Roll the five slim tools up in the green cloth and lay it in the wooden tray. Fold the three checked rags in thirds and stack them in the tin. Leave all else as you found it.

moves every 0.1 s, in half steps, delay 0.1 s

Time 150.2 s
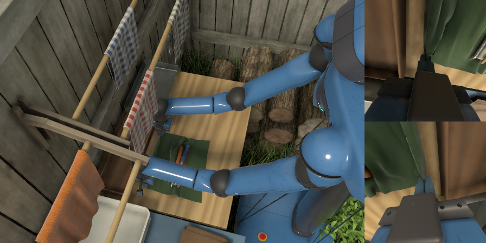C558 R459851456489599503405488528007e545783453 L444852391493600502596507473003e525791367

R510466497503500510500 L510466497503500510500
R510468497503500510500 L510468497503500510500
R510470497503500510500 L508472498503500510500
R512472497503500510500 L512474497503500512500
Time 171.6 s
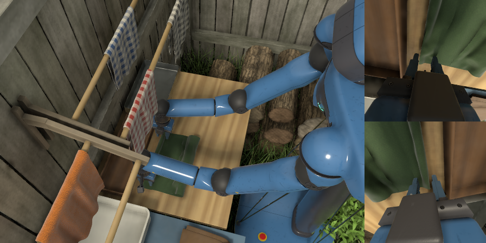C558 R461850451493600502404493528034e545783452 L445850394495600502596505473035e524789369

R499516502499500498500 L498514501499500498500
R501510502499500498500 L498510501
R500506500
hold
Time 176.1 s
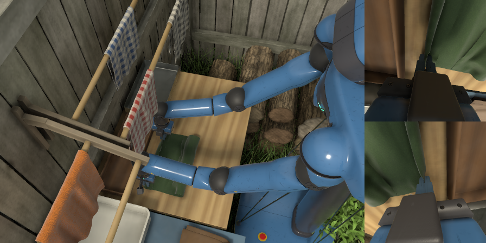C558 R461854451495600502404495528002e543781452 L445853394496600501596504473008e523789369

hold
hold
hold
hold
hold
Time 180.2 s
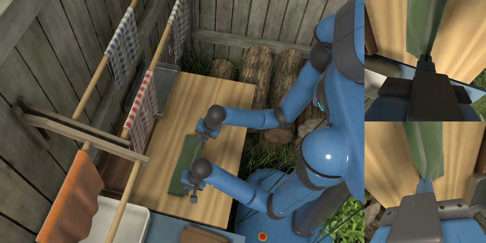C558 R507838438476597507407475527002e593812449 L491838381476597507593525473006e574814353

R525520493498500492500 L523520493498502492500
R521524494498500492500 L521524494500502492500
R517524495498500494500 L517526495500500492500
R510524497498500494500 L508526498498500494500
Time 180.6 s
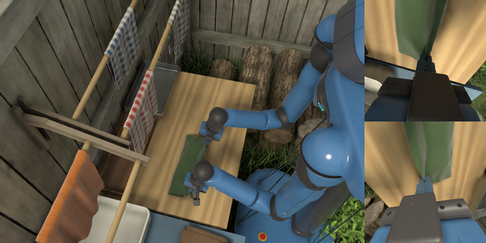C558 R511842437481598506406480527002e595812449 L495842380481598506594520473006e576814352

R502526499498500492500 L500526500498500494500
R496528501498500492500 L498526501498500492500
R494526502498500492500 L496526501498500492500
R496520501498500494500 L496520501498500494500
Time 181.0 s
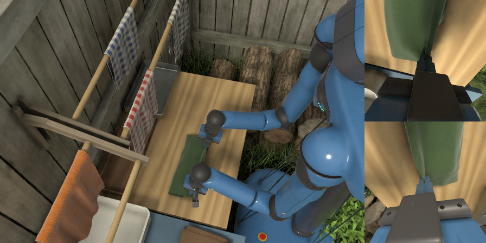C558 R511848437486599504405485527002e595812449 L495848380486599505595515472006e576814352

R498514501499500496520 L498514501499500496516
hold
R502500499
R504498499 L502498499
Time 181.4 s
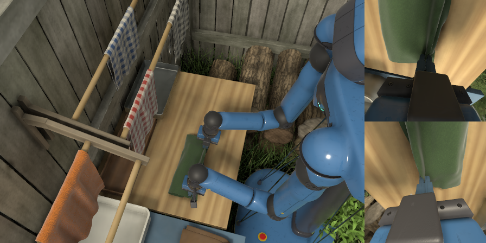C558 R511850437488599504405488527004e594812449 L494851380488599504595512472011e574814353

L504498499
R502498499
R502496499500500500504 L502496499500500500504
R502490499501500502500 L502490499501500502500
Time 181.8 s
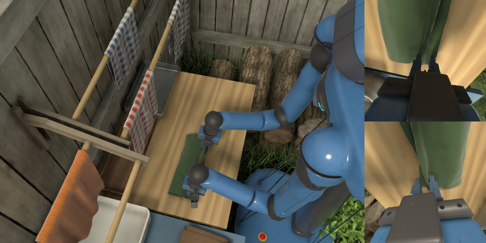C558 R512850437488599504405488527026e594812449 L495850380488599504595512472026e574814352

R500484500501500504505 L500486500501500502505
R498478501501500504500 L498480501501500504500
R498474501501500504504 L496472501502500506504
R496470501502500506500 L498470501502500506500
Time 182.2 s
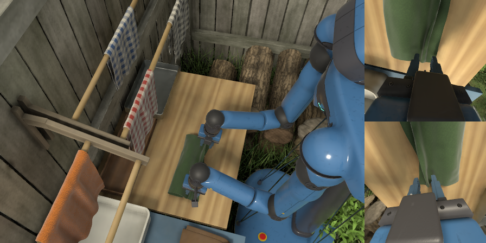C558 R511846437485599504405485527035e594812449 L495846380485599505595515472035e575814352

R496472501502500506505 L498472501502500506505
R498478501502500506500 L498478501501500504500
R500484500 L498484501501500504500
hold
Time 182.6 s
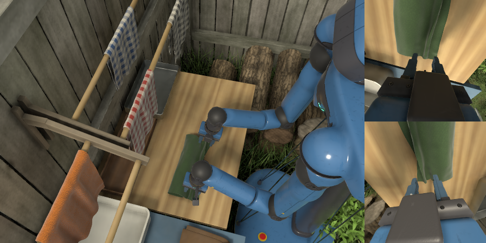C558 R511841437482598505406481527040e595812449 L494841380482598506594519473040e575814352

R498498501
hold
hold
R495498497500500500508 L497498505499500498509
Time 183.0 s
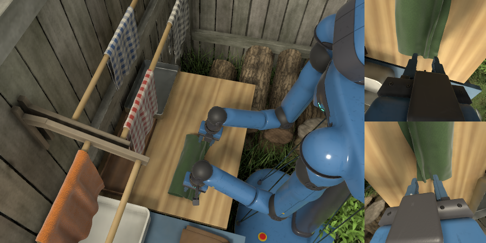C558 R511841437482598505406481527040e594812449 L494841380482598506594519473040e575814352

R490498493499500498517 L493498512499500498517
R480498487499500496500 L487498520499500496500
R470498484498500494526 L483498528498500494518
R463496481498500494500 L480496533498500494500
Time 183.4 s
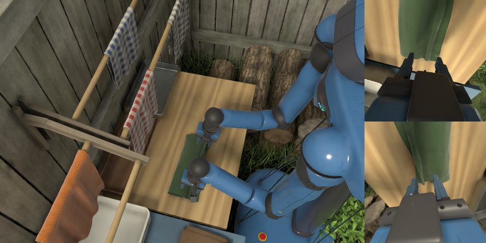C558 R507840435483598505405483527048e591811448 L492840383484599505595517473064e572813354

R460496478498500492519 L477496536498500494509
R460496476498500492500 L478494538498500492500
R460496478498500494509 L478494538498500492508
R463496480498500494500 L478496533498500494500
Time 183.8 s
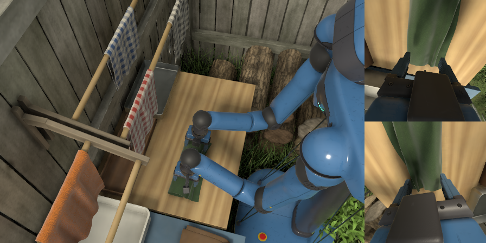C558 R499840430489599504405489527081e580808445 L487839391489599503595511472082e563811358

R468496482496500495508 L481496528498500494509
R477496486497500497500 L488496522
R485496492499500498500 L492498515499500498500
R494498495
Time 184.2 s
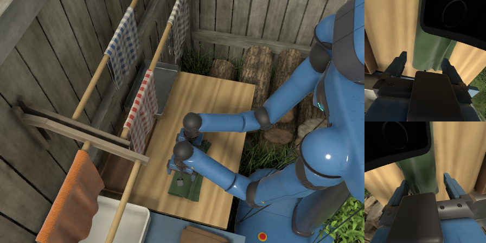C558 R492839427493600502404493527092e571803443 L483839397493600502596507472092e555808363

hold
hold
hold
hold
hold
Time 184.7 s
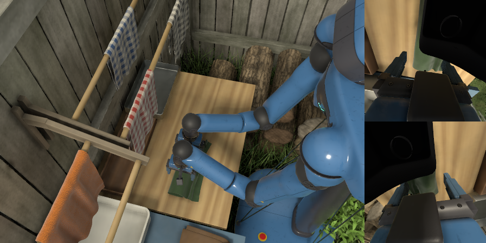C558 R492839426493600502404493527092e571803443 L483839397493600502596507472092e555808363

L501500502
R500502500 L501502502
L500502500
R500504500e498506501 L502504499e498506501
R500504500e498508501 L502504499e498508501
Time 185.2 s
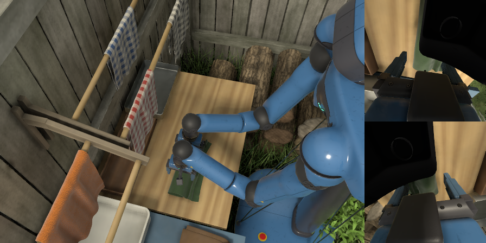C558 R492840426493600502404493527092e571803443 L483840397493600502596507472092e555809363

R500504500e500508500 L500504500e498506501
R500504500e500506500 L498504501e498504501
R502506499e500506500 L500506500e500506500
R502506499e500508500 L502506499e500508500
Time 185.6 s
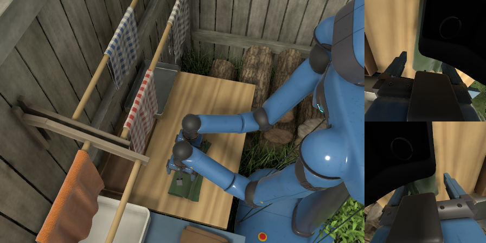C558 R492841426493600502404493527092e571805443 L483841397493600502596507472092e555810363

R500508500e500508500 L502506499e500508500
R500508500e500508500 L500508500e498508501
R500508500e500508500 L500508500e498508501
R500508500e500510500 L500508500e498508501
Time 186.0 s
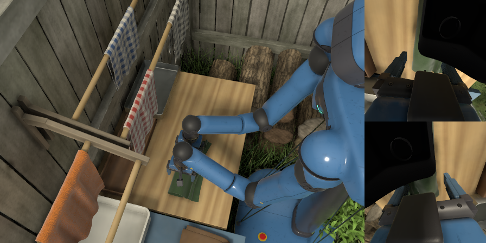C558 R492842426493600502404493527092e571806443 L483842397493600502596507472092e555812363

R500508500e500510500 L500510500e500510500
R500508500e500510500 L500510500e500510500
R500510500e500510500 L500510500e500510500
R500510500e500510500 L500508500e500510500
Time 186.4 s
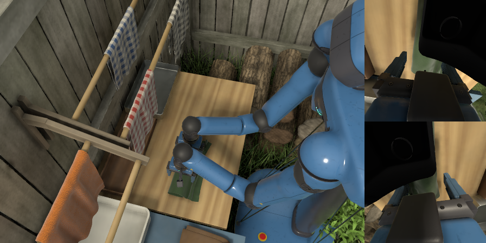C558 R492845426493600502404493527092e571809443 L483845397493600502596507472092e555814363

R501510502e500510500 L500510500e500510500
R501510502e500510500 L502510499e500510500
R502510499e500510500 L502510499e500510500
R502510499e500510500 L500508500e498510501
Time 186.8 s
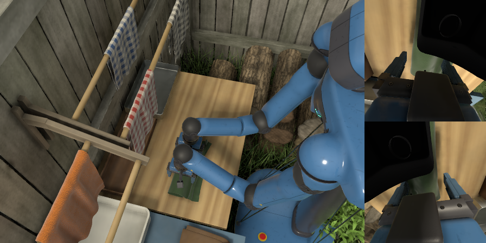C558 R492847427493600502404493527092e571811443 L483847397493600502596507472092e555816363

R500508500e500510500 L500510500e498510501
R500508500e498510501 L500510500e500510500
R500508500e500510500 L500508500e500510500
R500510500e500510500 L500508500e498510501
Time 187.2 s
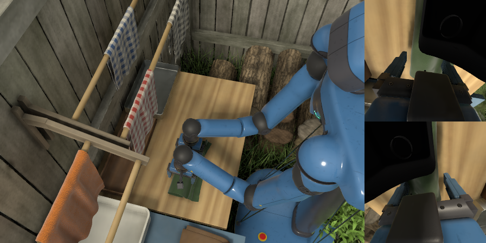C558 R492849427493600502404493527092e571813443 L483849397493600502596507472092e555818363

R500508500e500508500 L500508500e500508500
R500508500e500508500 L502508499e500508500
R500506500e500508500 L502508499e500508500
R502506499e500508500 L500506500e498508501
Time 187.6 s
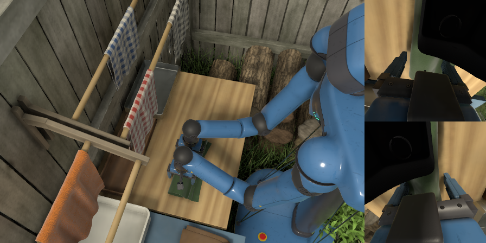C558 R492851427493600502404493527092e571815443 L483851397493600502596507472092e555820363

R500506500e500506500 L500506500e498506501
R500506500e500506500 L500506500e500506500
R500504500 L500504500
R500504500 L500502500
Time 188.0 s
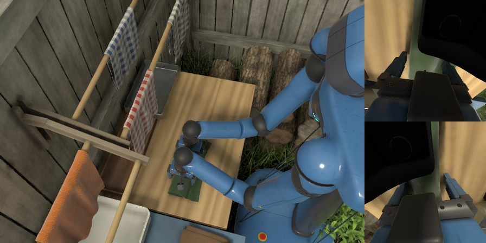C558 R492852427493600502404493527092e571816443 L483852397493600502596507472092e555822363

L500502500
R502502499 L502504499
R502502499
Re498506501 Le498506501
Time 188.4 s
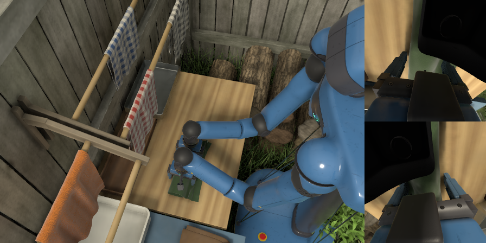C558 R492853427493600502404493527092e571817443 L483853397493600502596507472092e555822363

R500502500 L500500500
hold
hold
hold
R500502500500500500496 L500500500500500500496
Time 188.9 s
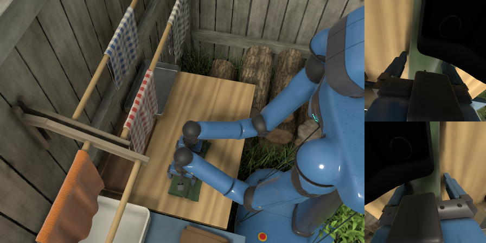C558 R492853426493600502404493527092e570817443 L483853397493600502596507472092e555823363

hold
hold
hold
R500500500501500502496
L500500500500500500496
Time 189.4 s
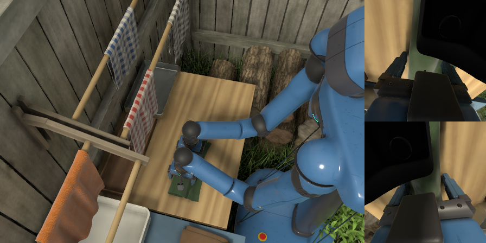C558 R492853426494600502404493527088e570817443 L483853397493600502596507472088e555823363

hold
hold
R500502500500500500496 L500500500500500500496
hold
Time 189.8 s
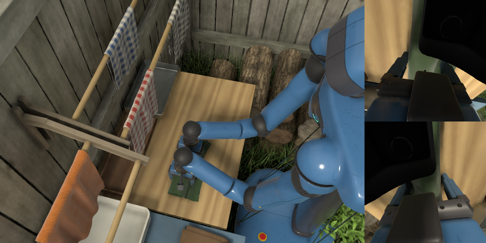C558 R492853426493600502404493527080e570817443 L483853397493600502596507472080e555823363

R500500500500500500496 L500500500500500500496
hold
R498500501501500502496 L500500500500500500496
hold
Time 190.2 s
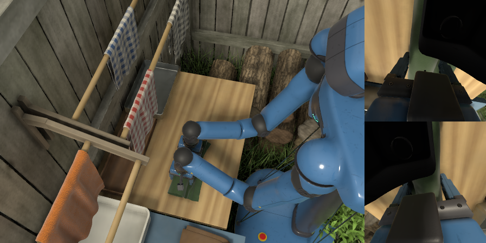C558 R492853426494600502404493527076e570817443 L483853397493600502596507472076e555823363

R500500500500500500500
hold
hold
hold
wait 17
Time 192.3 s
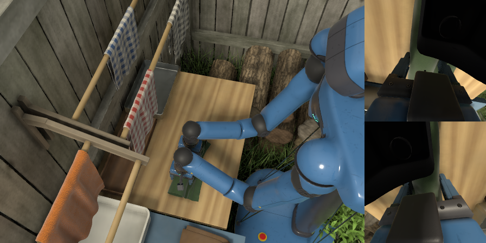C558 R492853426493600502404493527072e570817443 L483853397493600502596507472072e555823363

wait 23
R500500500500500500496 L500500500500500500496
hold
hold
hold
R501500498500500500496 L501500502500500500496
hold
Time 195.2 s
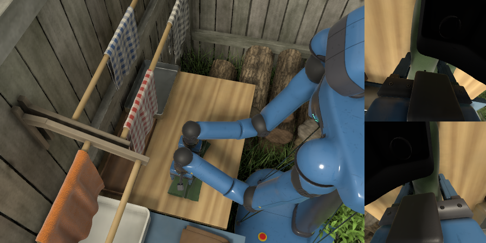C558 R492853427493600502404493527068e570817443 L483853397493600502596507472068e555823363

R500500500500500500497 L502498499500500500497
hold
L500500500
R500500500500500500496 L500500500500500500496
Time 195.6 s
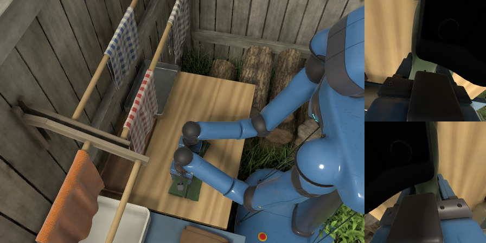C558 R492853426493600502404493527061e570817443 L483853398493600502596507472061e555823363

hold
R500500500500500500496 L500500500500500500496
hold
R500500500500500500497 L500500500500500500497
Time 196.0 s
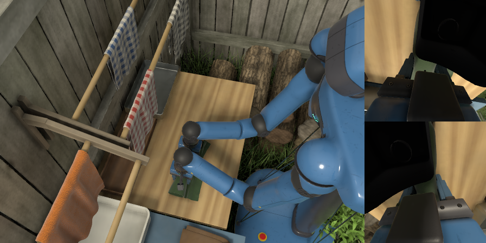C558 R492853426493600502404493527053e570817443 L483853398493600502596507472054e555823363

hold
R502500499500500500496 L500500500500500500496
hold
R500500500500500500496 L502500499500500500496
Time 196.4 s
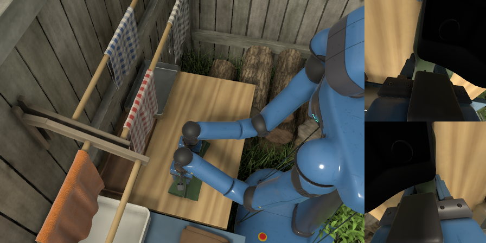C558 R492853426493600502404493527049e570817443 L483853398493600502596507472048e555823363

hold
R500500500500502500496 L504502499499500498496
hold
R504502499500500500505 L508504498499502498496
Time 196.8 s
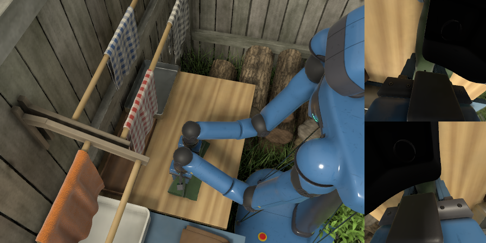C558 R491853426493600502404493527048e570817443 L483853398493600503596508473046e554823364

hold
R500502500500502500505
L502504499499502498505
R499504502
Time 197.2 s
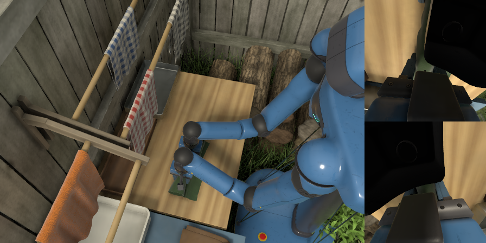C558 R492853426493600502404492527046e570817443 L483853398492600503596508473044e554823363

hold
R501506502500502500505 L504504499498502499505
hold
hold
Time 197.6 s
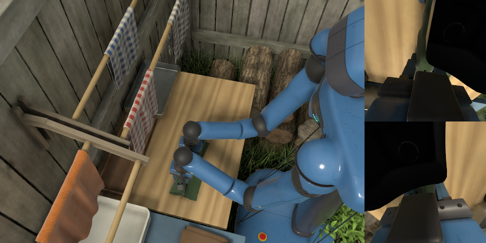C558 R492853426493600502404492526045e571817443 L483853398492600502596508473043e554823364

hold
hold
hold
hold
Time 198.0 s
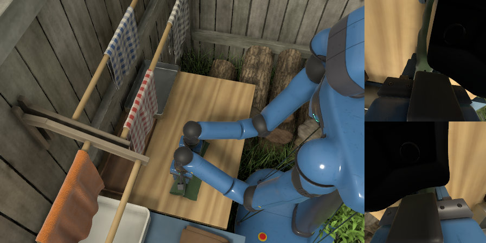C558 R492853426493600502404492526045e571817443 L483853398493600502596508473043e554823364

hold
hold
L501504498499502498505
hold
hold
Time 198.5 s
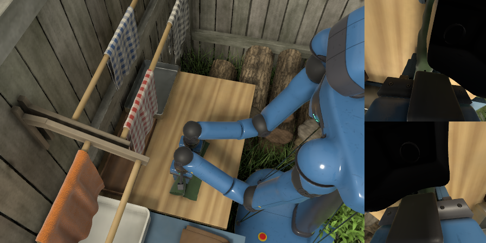C558 R492853426493600502404492526045e571817443 L483853398493600502596508473043e554823364

hold
hold
hold
hold
